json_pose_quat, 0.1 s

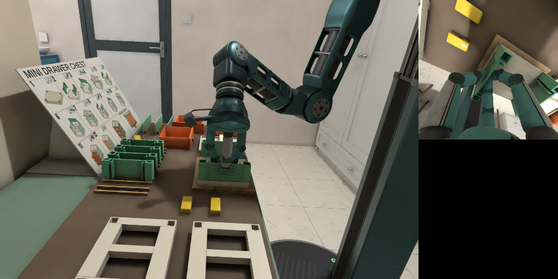R 295 285 75, 0 3 -100, 37 -93 -3, 0, tips 0 -11 152, 5 3 150, -5 3 151. Base. Camera 138 769 345, 35 -86 -38, -92 -40 5
{"arm": {"position": [0.295, 0.285, 0.075], "rotation": [0.013, -0.982, -0.188, -0.001], "gripper": 0.000, "thumb": [0.000, -0.011, 0.152], "index": [0.005, 0.003, 0.150], "middle": [-0.005, 0.003, 0.151]}, "base": [0.000, 0.000, 0.000]}

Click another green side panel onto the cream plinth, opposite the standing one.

{"arm": {"position": [0.295, 0.284, 0.064], "rotation": [0.009, -0.982, -0.188, 0.002], "gripper": 0.026, "thumb": [0.000, 0.014, 0.135], "index": [-0.021, -0.012, 0.127], "middle": [0.023, -0.013, 0.126]}}
